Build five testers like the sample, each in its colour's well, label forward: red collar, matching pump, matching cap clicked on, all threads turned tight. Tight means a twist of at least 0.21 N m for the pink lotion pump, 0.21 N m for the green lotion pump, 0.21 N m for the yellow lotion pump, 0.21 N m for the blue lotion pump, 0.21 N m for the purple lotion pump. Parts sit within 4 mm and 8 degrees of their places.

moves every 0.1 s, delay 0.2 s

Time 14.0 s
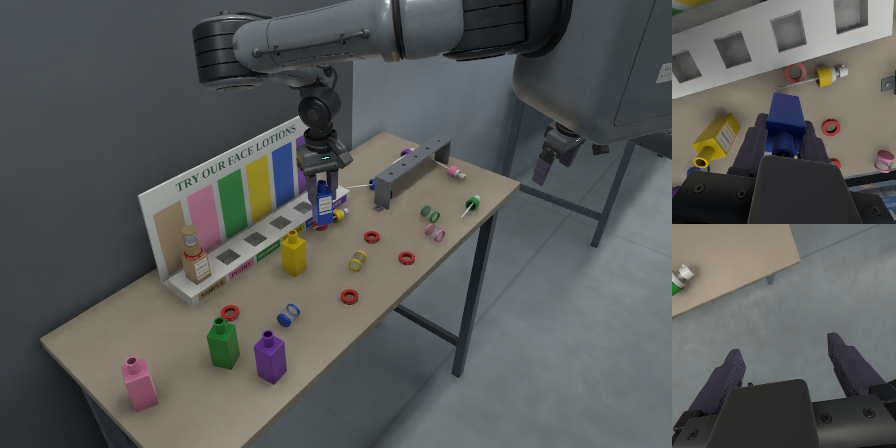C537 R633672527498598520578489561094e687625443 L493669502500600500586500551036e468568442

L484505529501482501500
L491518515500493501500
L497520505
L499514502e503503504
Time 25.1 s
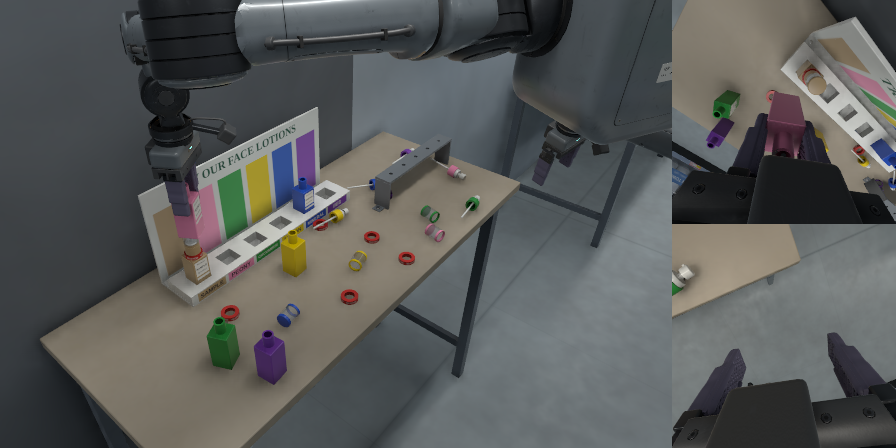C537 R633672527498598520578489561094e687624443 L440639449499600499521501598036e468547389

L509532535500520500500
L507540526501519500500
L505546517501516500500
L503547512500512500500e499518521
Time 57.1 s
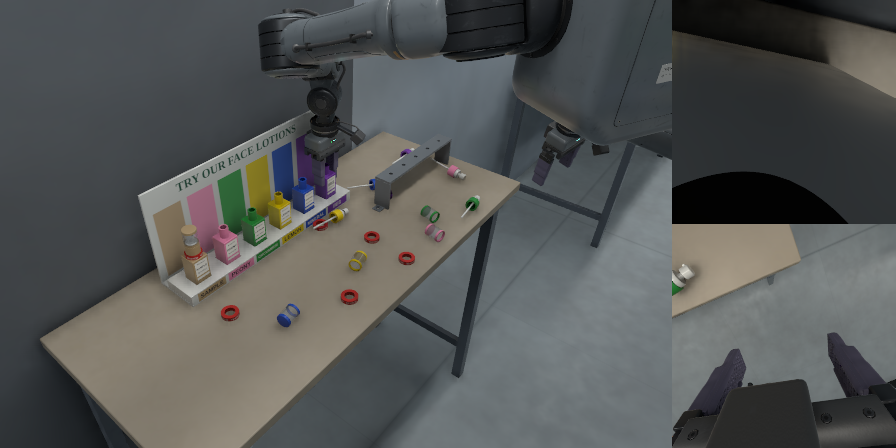C537 R633672527498598520578489561094e687625443 L497681533499600500563501577036e485576470

hold
L500500500500500501517
hold
hold
hold
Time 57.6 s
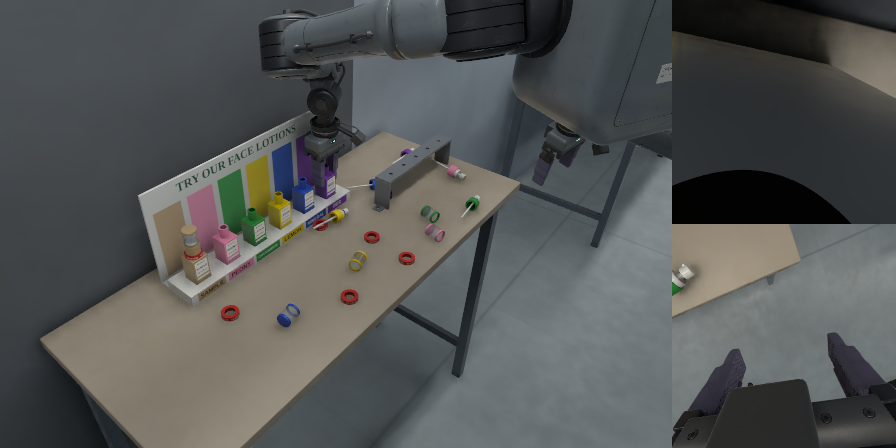C537 R633672527498598520578489561094e687625443 L497682532498600500563501577036e485576470

hold
hold
hold
hold
L500493500
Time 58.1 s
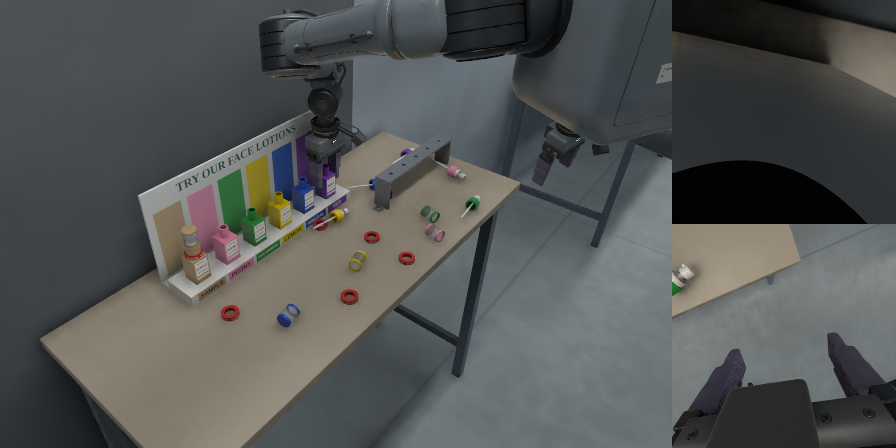C537 R633672527498598520578489561094e687625443 L497681532498600500563501577053e485576470

L502485498
L508480489500505500500
L516481478500511499500
L524492468500518499500
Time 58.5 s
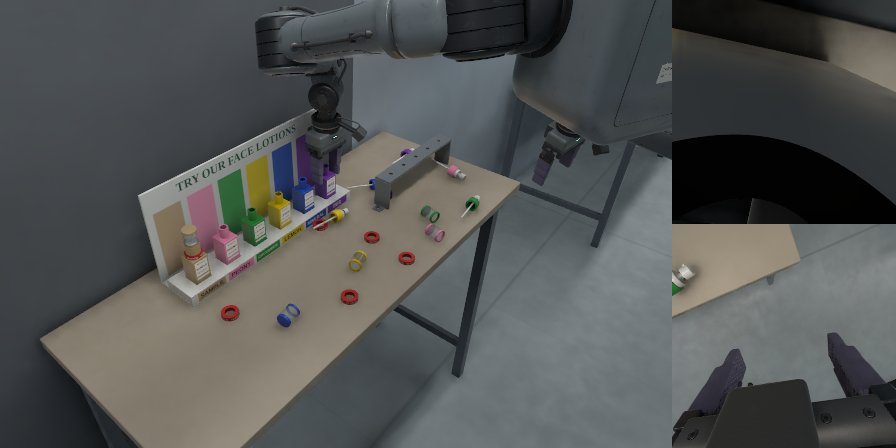C537 R633672527498598520578489561094e687625443 L499676531498600500566501575053e483574467

L528505462499524500500e489499483
L530513460499527499500e492502485
L530515461500528499500e494504487
L529517461500527499500
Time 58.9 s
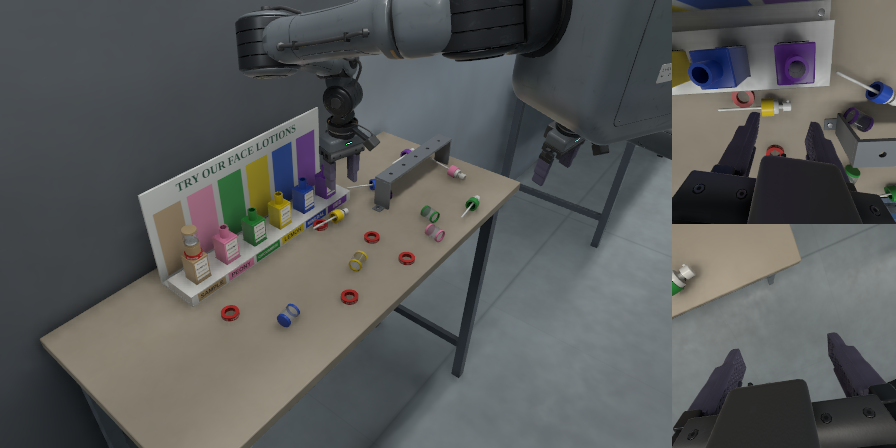C537 R633672527498598520578489561094e687625443 L510676515499600500587501549053e477573459

L527517463499525499500
L523516469499520500500
L517516478500513500500
L510515487500506499500
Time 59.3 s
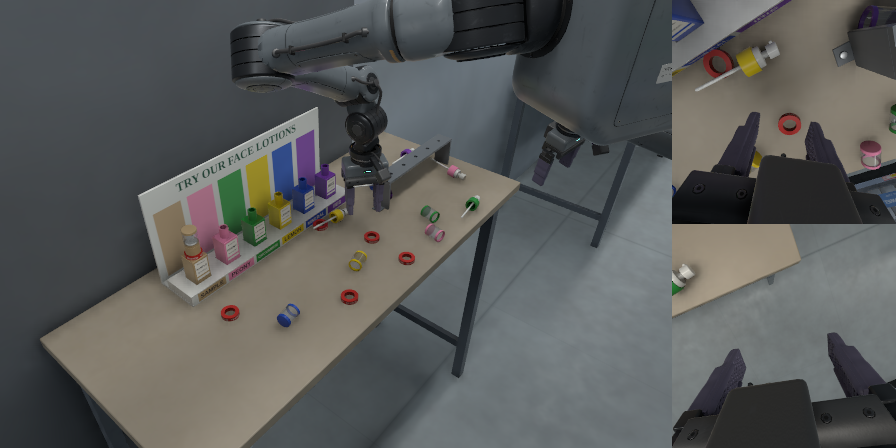C537 R633672527498598520578489561094e687625443 L522683499500600500599500514053e476576455

L504511495
L501506499500500500500
hold
L500500500
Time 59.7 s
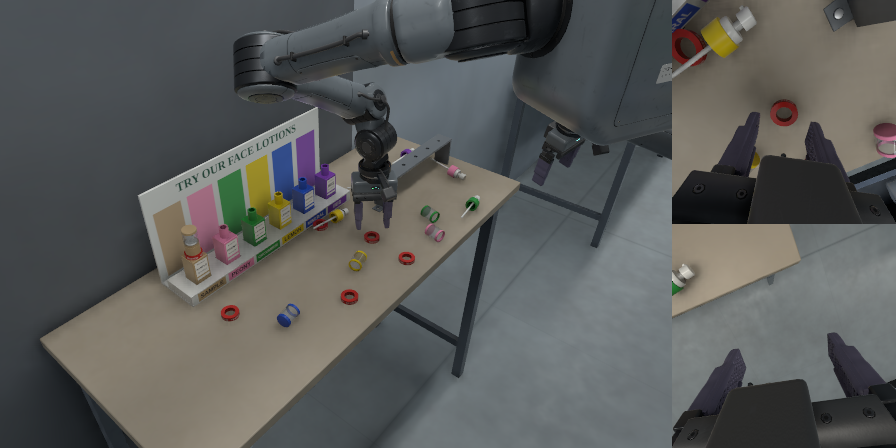C537 R633672527498598520578489561094e687625443 L525688496500600500600500509053e477579454

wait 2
L500505500
L500512500
L500517499
L500518500500500500471e505506504
